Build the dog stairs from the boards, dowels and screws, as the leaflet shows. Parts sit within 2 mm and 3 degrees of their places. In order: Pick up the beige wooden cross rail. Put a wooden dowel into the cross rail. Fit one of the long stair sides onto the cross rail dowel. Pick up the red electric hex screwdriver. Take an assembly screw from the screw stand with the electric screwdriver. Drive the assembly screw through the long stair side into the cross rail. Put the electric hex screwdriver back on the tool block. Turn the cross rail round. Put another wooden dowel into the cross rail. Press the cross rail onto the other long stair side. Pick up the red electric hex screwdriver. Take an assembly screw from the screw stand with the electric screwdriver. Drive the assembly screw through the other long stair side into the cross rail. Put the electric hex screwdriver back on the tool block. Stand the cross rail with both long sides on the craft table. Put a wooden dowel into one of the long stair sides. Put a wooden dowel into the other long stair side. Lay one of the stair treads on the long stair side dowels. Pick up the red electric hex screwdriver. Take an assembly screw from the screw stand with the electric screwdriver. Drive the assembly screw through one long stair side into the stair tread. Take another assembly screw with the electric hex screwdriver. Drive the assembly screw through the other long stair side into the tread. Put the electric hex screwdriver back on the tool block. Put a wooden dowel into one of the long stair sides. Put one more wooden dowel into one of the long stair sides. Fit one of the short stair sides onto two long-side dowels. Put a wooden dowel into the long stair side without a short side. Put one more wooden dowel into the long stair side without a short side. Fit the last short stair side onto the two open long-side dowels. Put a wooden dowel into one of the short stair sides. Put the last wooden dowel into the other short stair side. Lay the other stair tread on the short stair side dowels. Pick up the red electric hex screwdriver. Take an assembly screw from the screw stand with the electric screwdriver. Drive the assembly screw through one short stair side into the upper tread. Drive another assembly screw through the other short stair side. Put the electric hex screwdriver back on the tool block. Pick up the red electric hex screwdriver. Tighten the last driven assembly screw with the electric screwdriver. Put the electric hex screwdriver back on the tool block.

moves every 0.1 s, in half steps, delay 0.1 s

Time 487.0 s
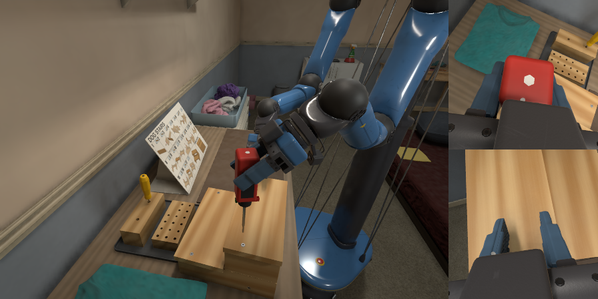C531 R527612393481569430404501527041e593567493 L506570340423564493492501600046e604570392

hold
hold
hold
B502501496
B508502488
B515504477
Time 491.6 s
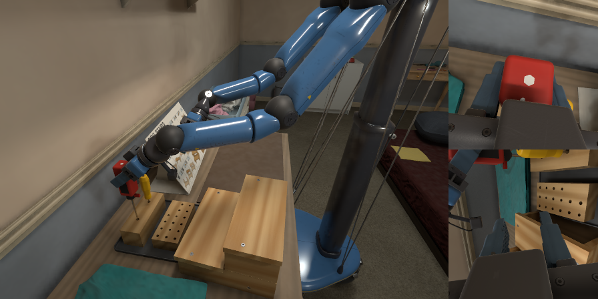C531 R461605423461554425499581559041e555553500 L422607386424564515519500598046e542562403

R481490502483520479500
R483492502485518483500
R489496501489514485500
hold
R501498502499502498500
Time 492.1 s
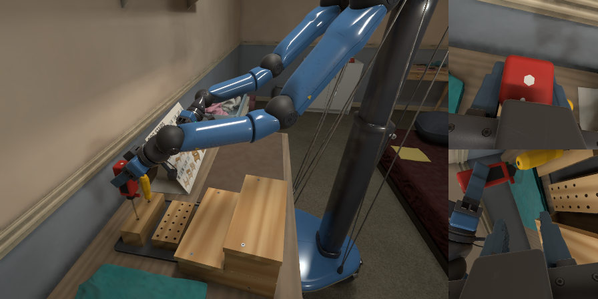C531 R457602423458551425524586545041e551548499 L422607386424564515519500598046e542562403

R503498501
hold
hold
hold
L500498500
L498496501
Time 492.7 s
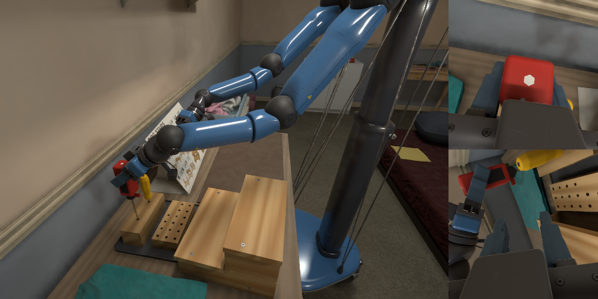C531 R456602423457551425525586544041e551548499 L422607386424564515519500598046e542562403

hold
hold
hold
L503506501
L504514503
L502518504
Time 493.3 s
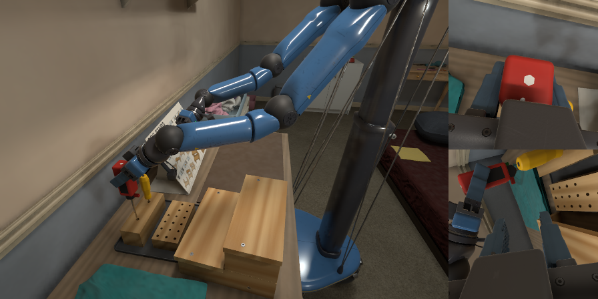C531 R457602423457551425525586544041e551548499 L422608386424564515519500598046e542561403

L501518502
L502516499
L502516499
L503508501
hold
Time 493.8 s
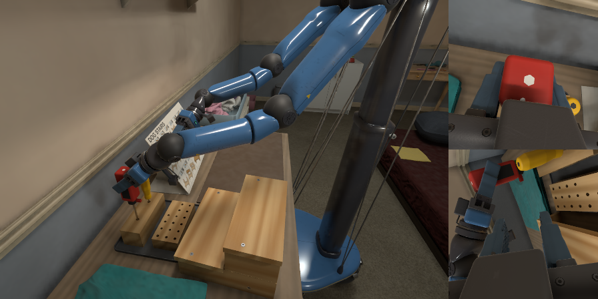C531 R456602423457551425525586544041e551548499 L422613386424564515519500598046e541561403

hold
hold
L500506500
L500514500
L500520500
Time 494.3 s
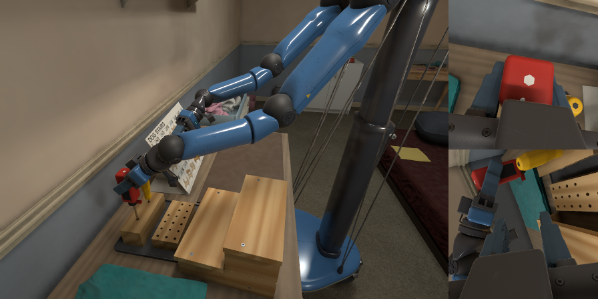C531 R457602423457551425525586544041e551548499 L422615387424564515519500598046e541560403

L502524499
L502530499
L502532499
L500528500
L503522501
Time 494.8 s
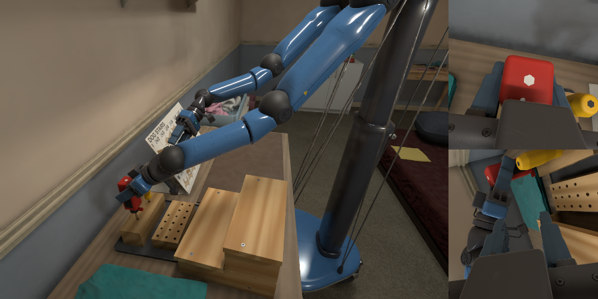C531 R456602423457551425525586544041e551548499 L422624386424564515519500598046e537557402

L503510501
hold
hold
L500498500500500500534
hold
hold
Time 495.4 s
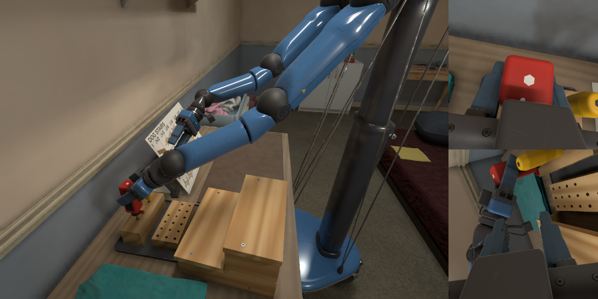C531 R457602423457551425525586544041e551548499 L422626386424564515519500598046e536556401

hold
hold
hold
hold
hold
R500500500500500500540 L521484497
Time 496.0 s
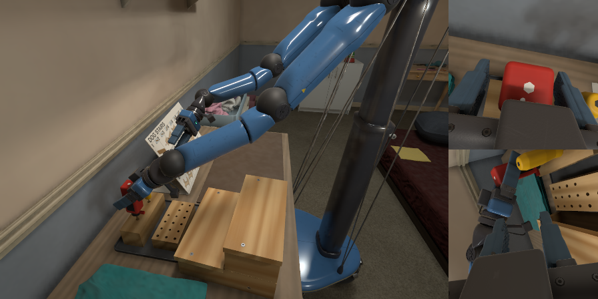C531 R457602423457551425525586544041e551548499 L422625386424564515519500598080e535555401

R500500500500500500540 L539466493
R503498501498500501540 L555460489
R503498501500500500540 L563458488500500500514
R501498502500500500540 L570492484497500493500
R500498500500500500538 L570538480495502485500
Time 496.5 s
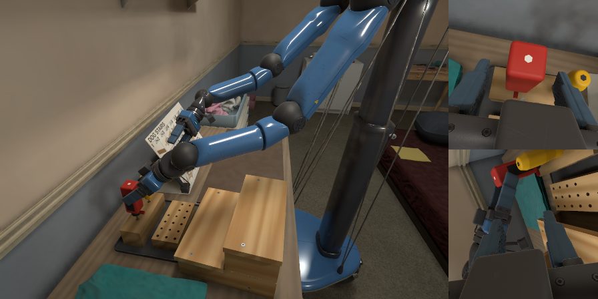C531 R457602423457550425525586544063e551548499 L434617384425564514519500598080e554569405

L563562479496504482500
L553562481498504481500
L535540485498502487500
L515516495
hold
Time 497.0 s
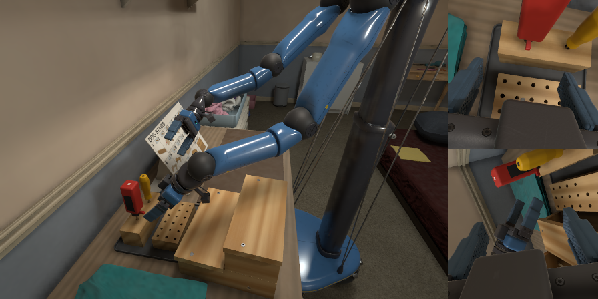C531 R456602423458551425525586544094e551548499 L448630379435574514521500598094e558571404

hold
hold
hold
hold
R497500499 L499500498
